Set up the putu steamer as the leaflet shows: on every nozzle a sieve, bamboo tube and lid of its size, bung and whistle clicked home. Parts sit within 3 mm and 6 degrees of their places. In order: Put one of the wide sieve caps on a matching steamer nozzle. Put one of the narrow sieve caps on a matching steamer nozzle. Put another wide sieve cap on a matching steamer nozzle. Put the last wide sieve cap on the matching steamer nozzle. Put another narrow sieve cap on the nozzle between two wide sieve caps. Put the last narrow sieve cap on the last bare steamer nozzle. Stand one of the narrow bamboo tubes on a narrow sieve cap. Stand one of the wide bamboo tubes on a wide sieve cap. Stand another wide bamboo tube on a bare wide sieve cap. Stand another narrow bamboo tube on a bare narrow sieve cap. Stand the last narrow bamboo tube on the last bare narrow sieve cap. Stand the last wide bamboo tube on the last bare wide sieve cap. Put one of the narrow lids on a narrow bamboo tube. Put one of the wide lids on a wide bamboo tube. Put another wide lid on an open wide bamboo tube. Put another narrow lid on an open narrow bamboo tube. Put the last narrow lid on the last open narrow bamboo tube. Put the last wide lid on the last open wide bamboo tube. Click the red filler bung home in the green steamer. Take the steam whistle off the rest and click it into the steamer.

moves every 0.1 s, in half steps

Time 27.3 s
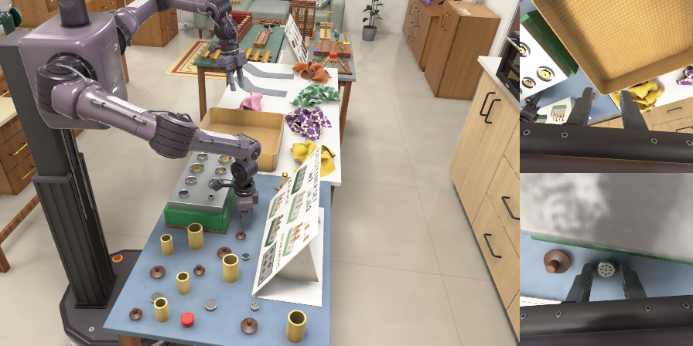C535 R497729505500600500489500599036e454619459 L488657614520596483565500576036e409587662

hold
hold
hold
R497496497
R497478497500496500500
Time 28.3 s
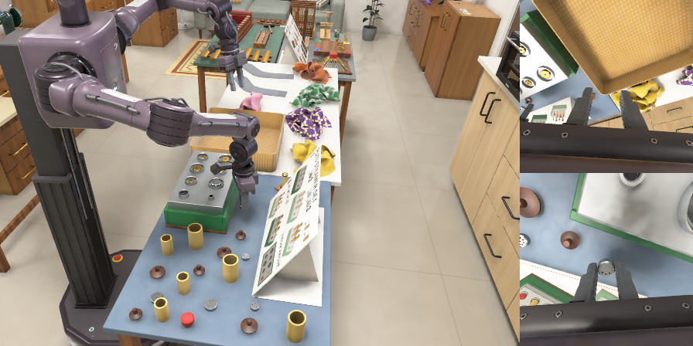C535 R496709507500600500469500595024e455606454 L488657613520596483565500576036e409587662

R466420543499468501500
R459434560500468500500
R447458570500468500500e513460545
R443474580500468500500e515464556
R441488584500466500500e515488562
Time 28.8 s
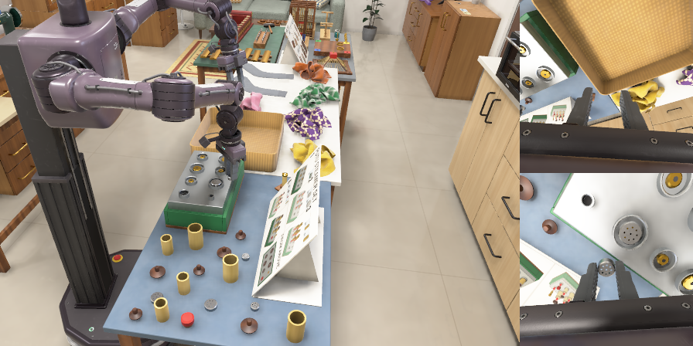C535 R484693524501600500442501581024e457595462 L488657614520596483565500576036e410586662

R439496585501466501500e513502569
R439498585501468501500e511502567
R439500585500468500500e508504573
R439502585500466500500e504504580
R441502584500466500500e499506581
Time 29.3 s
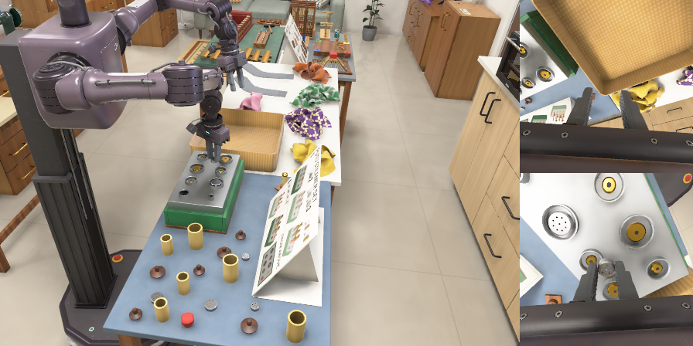C535 R468693549500600500419500558024e459596481 L488657614520596483565500576036e410587662

R447502576500470500500e495502573
R452504564503476500500
R465506545503482500500
R478508527500490500500
R489506512500496500500
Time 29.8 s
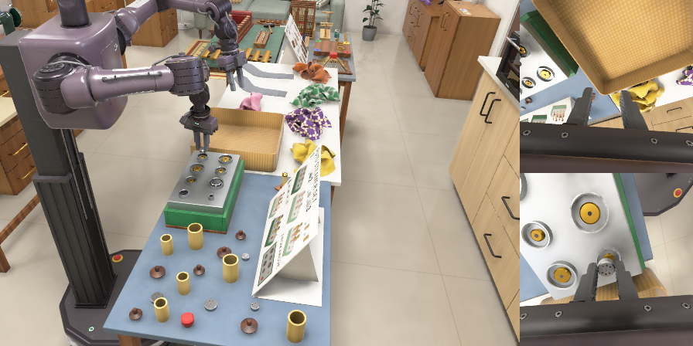C535 R457695564500600500409500541024e458597496 L488657614520596483565500576036e410587662

hold
hold
hold
R497510497
R497522497
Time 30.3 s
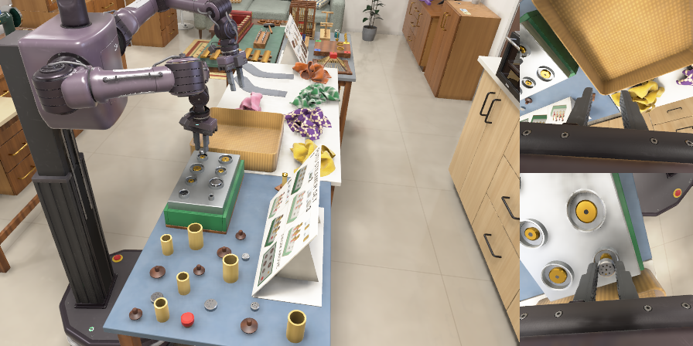C535 R457697565500600500408500540024e458598497 L488657614520596483565500576036e410587662

R497524497
R499518496
R499512499
R499508499
R497504497
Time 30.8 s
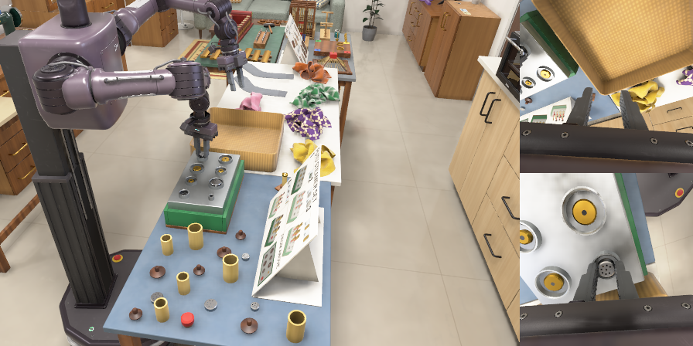C535 R457701565500600500408500540024e458601498 L488657614520596483565500576036e410587662

R497502497
hold
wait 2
R499498499500500500510
R499498499500500500509
hold
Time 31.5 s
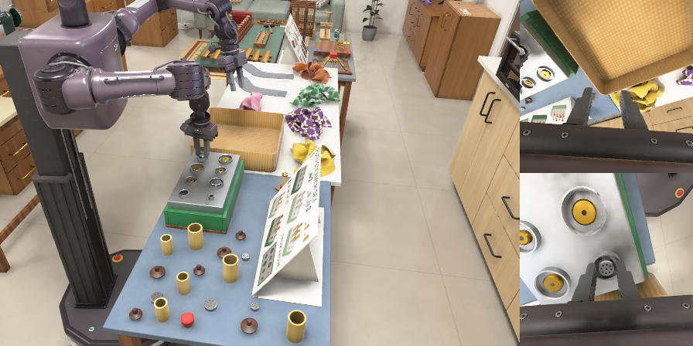C535 R457702565500600500408500540033e458601498 L488657614520596483565500576036e410587662

hold
hold
hold
R498488494
R498466491
R500452473500500500514
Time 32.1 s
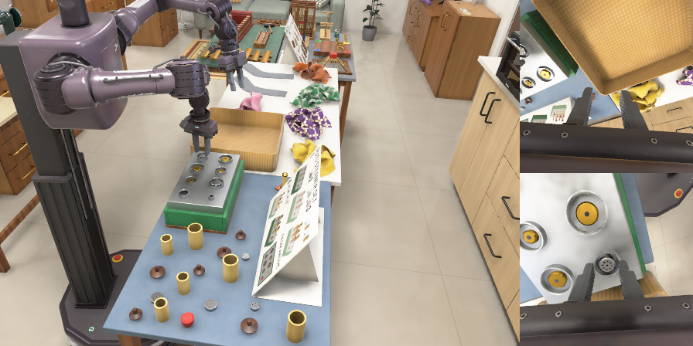C535 R457697564500600500408500540033e458599496 L488657614520596483565500576036e410587662

R505450445
R508462418e506466425
R512480399
R514496392
R514506392
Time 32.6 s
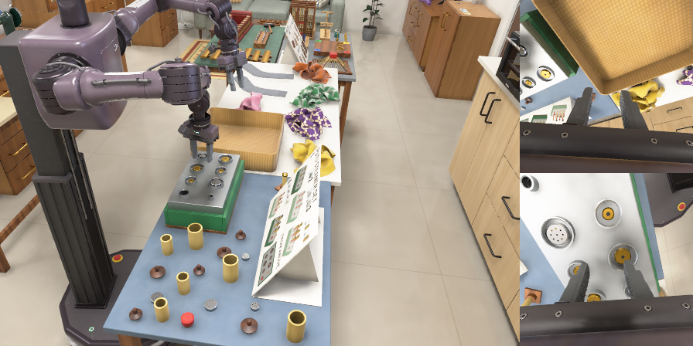C535 R461691539500600500408500540047e459592474 L488657613520596483565500576036e410587662

R512510393
R512512393e477492408
R512512393e471492413
R512512393e464496411
R512512393e460498418
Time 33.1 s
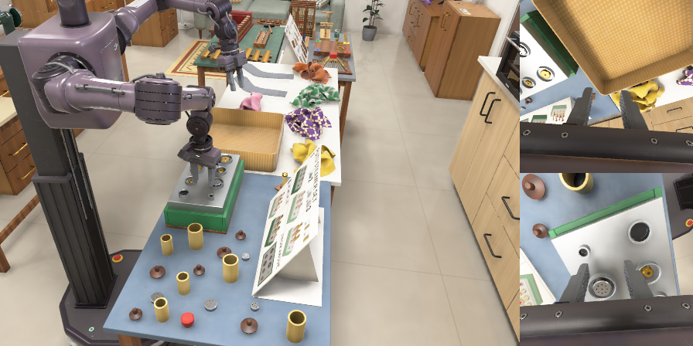C535 R464694510499600500408499540047e451591448 L488657614520596483565500576036e410587662

R514512392e453500419
R514512392e448502423
R512512393e446502430
R514512395499500499500e443514436
R512514393e439522437
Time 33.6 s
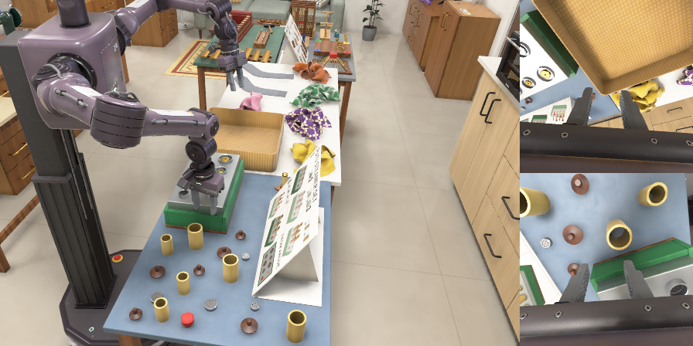C535 R469698480500600500408500540047e436592427 L488657613520596483565500576036e410587662

R513512390e438522445
R515512393e439524452
R514514395e444524461
R512510393e452512470
R512514396e462506478
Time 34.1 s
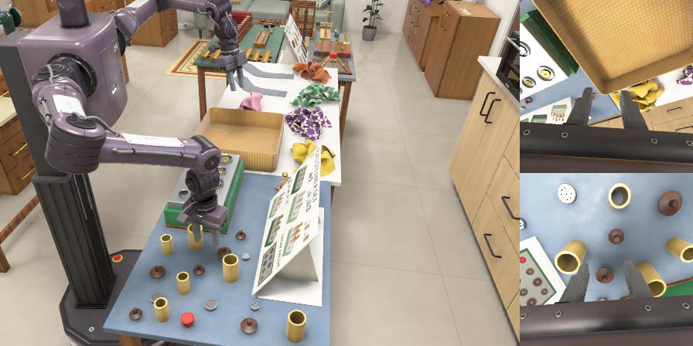C535 R473702451500600500408500540047e419598414 L488657613520596483565500576036e410587662

R513520397e473514484
R512532399
R513546406
R509558423
R506566447
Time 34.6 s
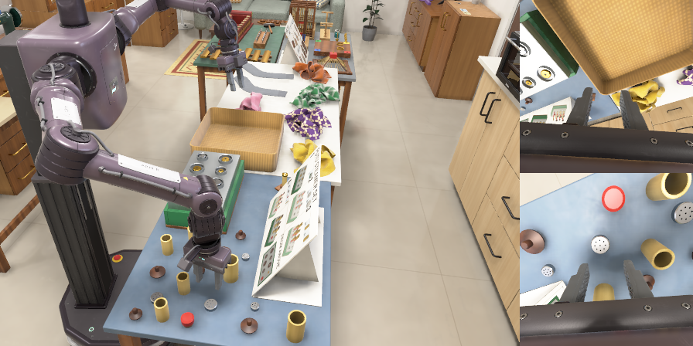C535 R476714426499600500408499540047e415603412 L488657613520597483565500576036e410587662

R503562470
R501546489
R499526499
R499510501
hold
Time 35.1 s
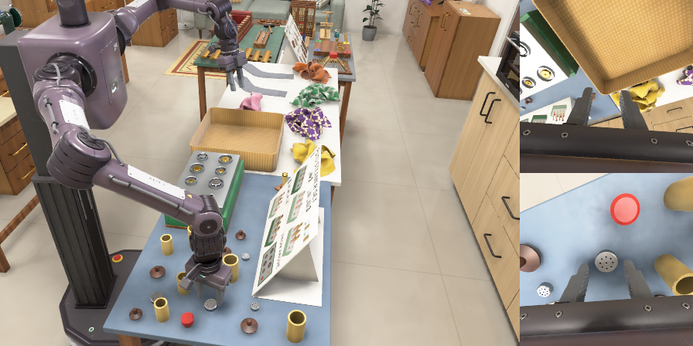C535 R477724423500600500408500540047e419607414 L488657613520596483565500576036e410587662

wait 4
R497496503
hold
R499498501
hold
hold
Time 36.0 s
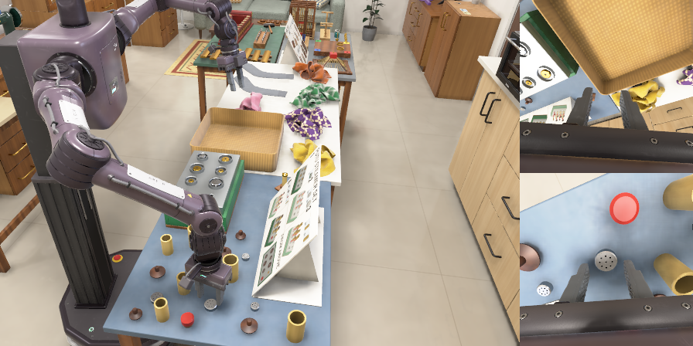C535 R477723423500600500408500540047e419607414 L488657613520596483565500576036e410587662

R497510500
R497522500
R499524501
R500518500
R499510501
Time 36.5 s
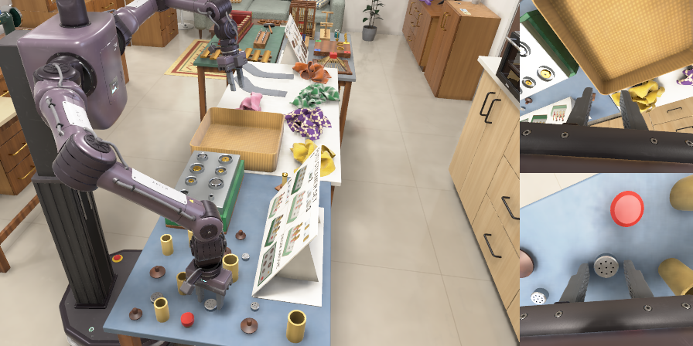C535 R477728423500600500408500540047e421609415 L488657613520596483565500576036e410587662

R499504501
hold
hold
R497498500500500500485
hold
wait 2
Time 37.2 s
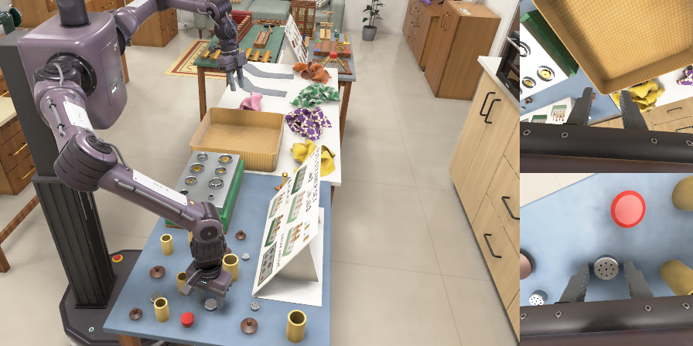C535 R477729423500600500408500540045e421609415 L488657613520596483565500576036e410587662

hold
hold
R499496501
R499478501
R498452504501500499497e492478491
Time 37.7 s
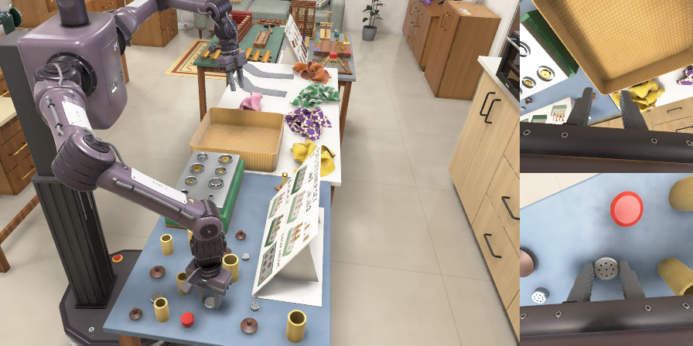C535 R477726423500600500408500540034e420608415 L488657613520597483565500576036e410587662

R499426514501500499497
R497410527500500500497
R497410545
R499420565
R501438582
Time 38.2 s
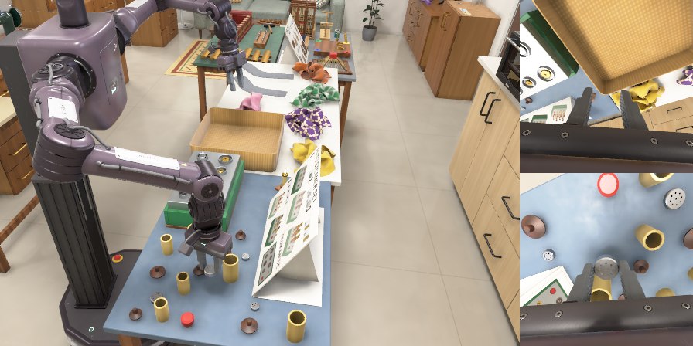C535 R477704435501600500408500540034e414601411 L488657613520596483565500576036e410587662

R500454596e533482516
R499470602
R499482605
R496488607
R498488606
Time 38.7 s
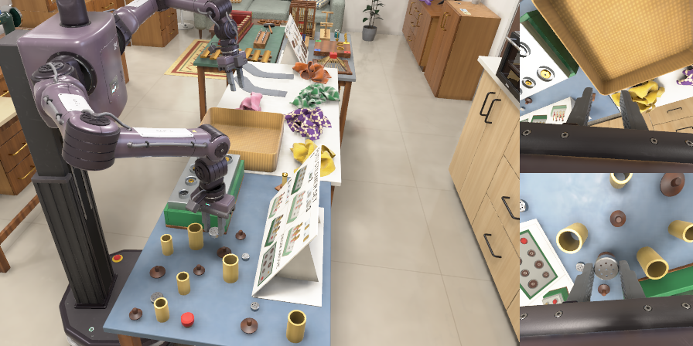C535 R477697464500600500408500540034e425599417 L488657613520597483565500576036e410586662

R499490605e564494548
R500490606e567494558
R500488606e564496561
R499488608
R498490606
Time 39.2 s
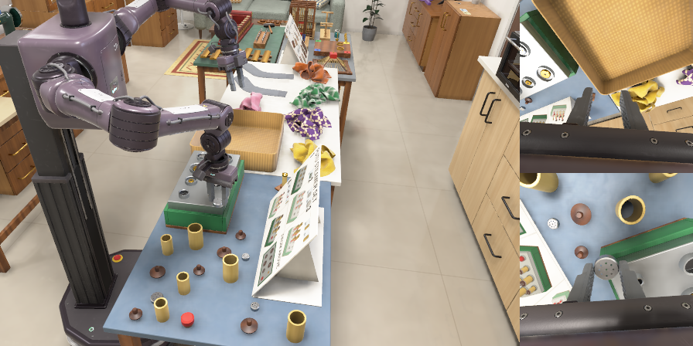C535 R478695493500600500408500540034e442598432 L488657613520596483565500576036e410587662

R498490603
R499488605e551486585
R499490605e547478592
R499488605e539488596
R498488603e532488600
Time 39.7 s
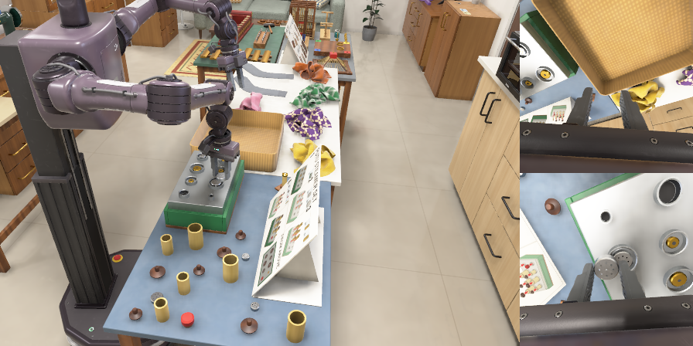C535 R478692523500600500408500540034e455595456 L488657614520596483565500576036e410587662

R498488603e524480599
R499490602e517492597
R498494603e511506600
R499496602
R498504592
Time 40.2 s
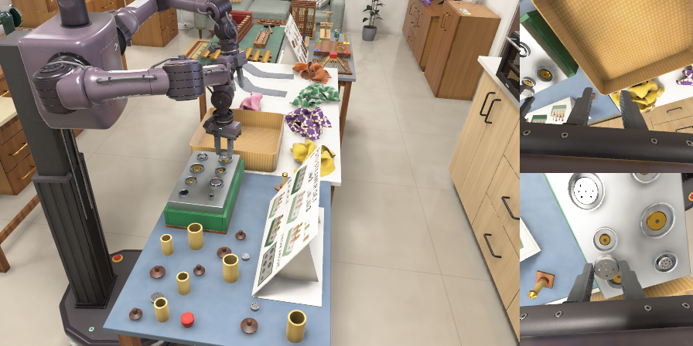C535 R478691552500600500408500540034e459594483 L488657614520596483565500576036e410587662

R498512576
R500518551
R498520525
R498512507
R497504500
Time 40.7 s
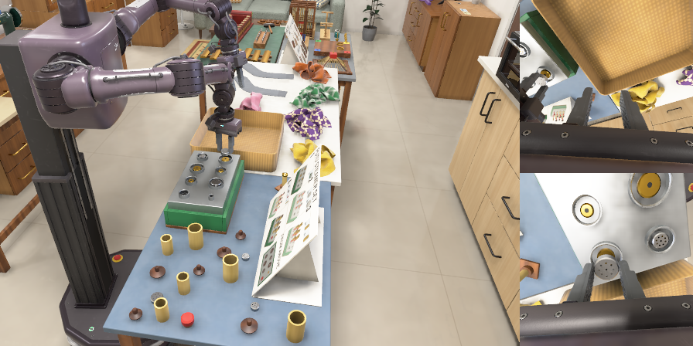C535 R478695562500600500408500540034e458598496 L488657614520596483565500576036e410587662

hold
hold
hold
hold
hold
R498498494
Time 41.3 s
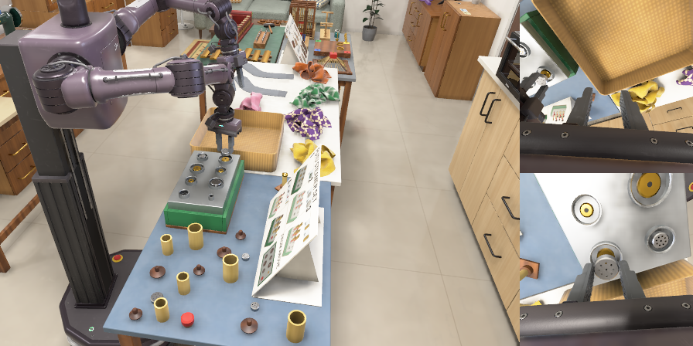C535 R478695562500600500408500540034e458598496 L488657614520596483565500576036e410587662

hold
hold
hold
R499512499
R497522497
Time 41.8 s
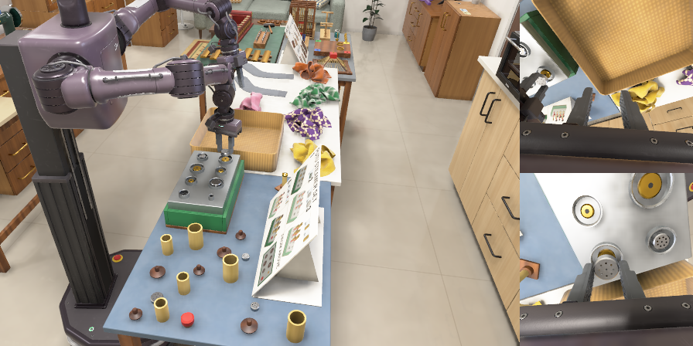C535 R478696562500600500408500540034e458599496 L488657614520596483565500576036e410587662

R497522497
R497518497
R497512497
R497508497
hold
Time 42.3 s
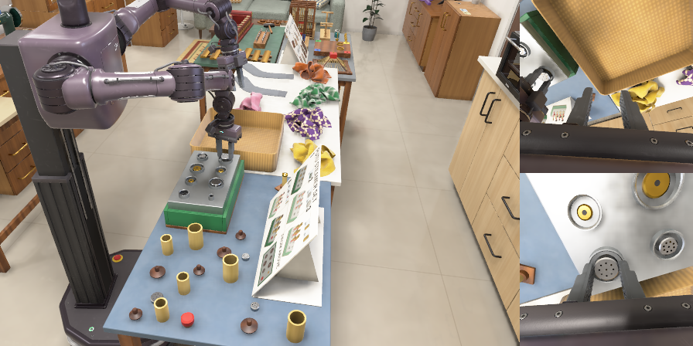C535 R478701562500600500408500540034e458602496 L488657614520596483565500576036e410587662

R499502499
R499500499
hold
hold
R497498497500500500509
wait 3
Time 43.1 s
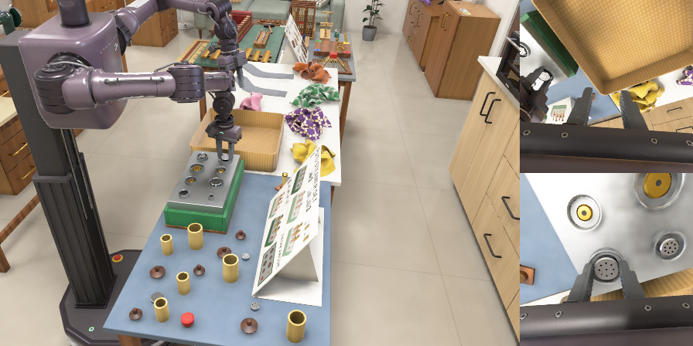C535 R478702562500600500408500540034e458602496 L488657614520596483565500576036e410587662

hold
hold
R496488496
R496468493e502476496
R492454475500500500504
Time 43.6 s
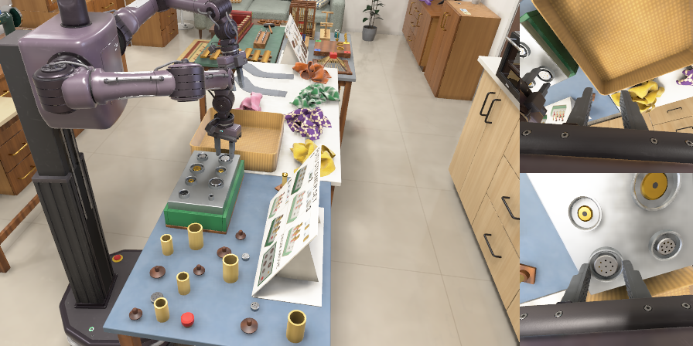C535 R478699561500600500408500540043e458600496 L488657614520596483565500576036e410587662

R483450448
R477462422
R472478405
R468494397
R468504397e489492406
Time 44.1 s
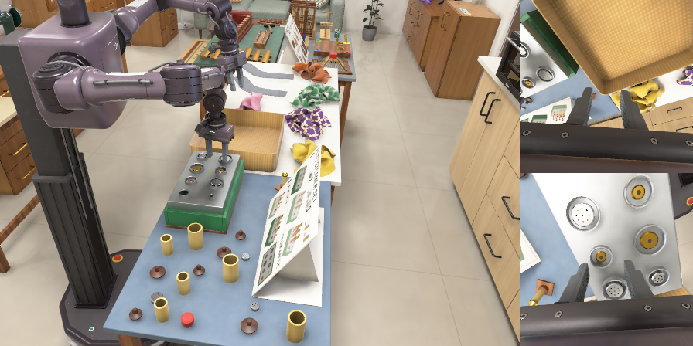C535 R472691540500600500408500540047e459594473 L488657613520596483565500576036e410587662

R469510399e483494408
R468512400e477498411
R468512397e470500412
R468514397e463502410
R468512397e456502414
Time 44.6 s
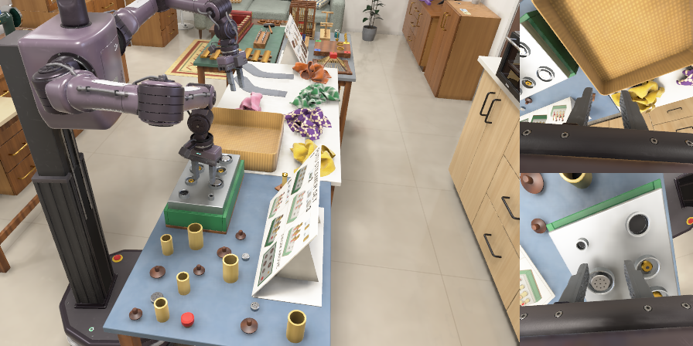C535 R464694513500600500408500540047e451593447 L488657614520596483565500576036e410587662

R469512399e449500415
R469514399
R469514399
R470512396
R469512399
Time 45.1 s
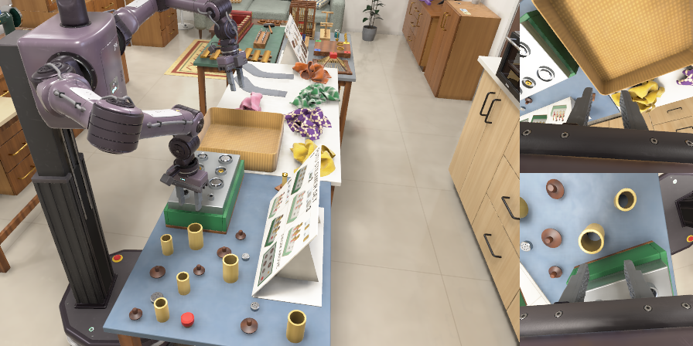C535 R456698485500600500408500540047e432595423 L488657614520596483565500576036e410587662

R469512399e402524432
R468512397
R468514397
R471514400
R469516399
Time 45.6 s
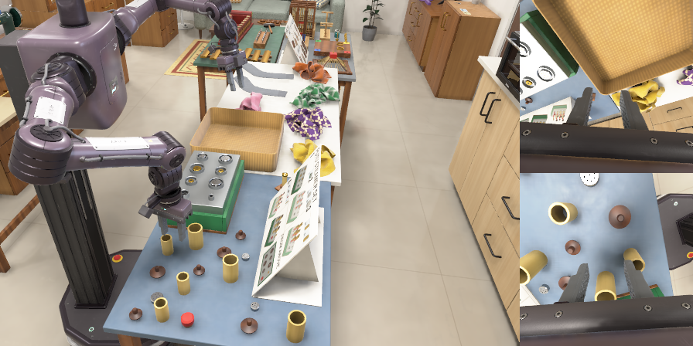C535 R448702457500600500408500540047e402601407 L488657613520596483565500576036e410587662

R471520400
R472532405
R473546412
R479558428
R486566451
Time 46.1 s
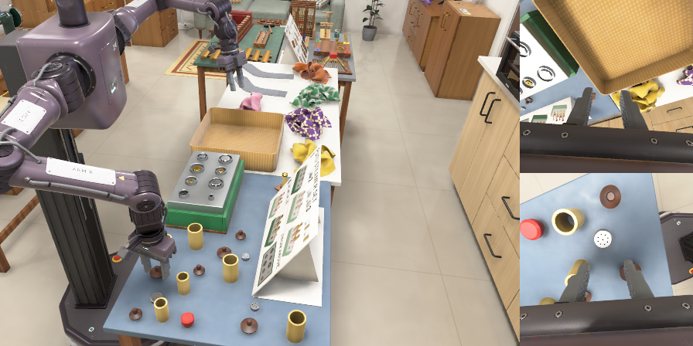C535 R440712432500600500408499540047e383604405 L487657613520596483565500576036e410587662

R492562473
R495546488
R496526498
hold
hold
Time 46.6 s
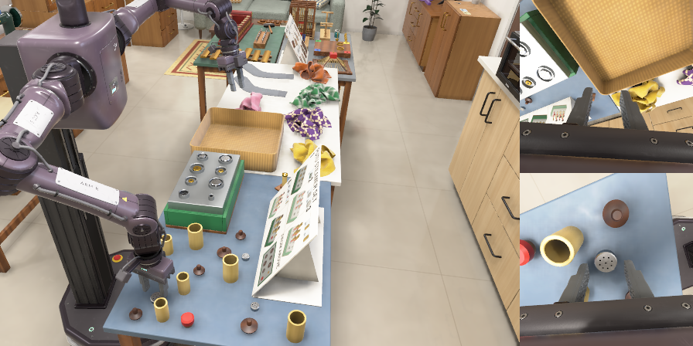C535 R439724428499600500408499540047e388604405 L488657613520597483565500576036e410587662

hold
R500498500
hold
hold
R500500503
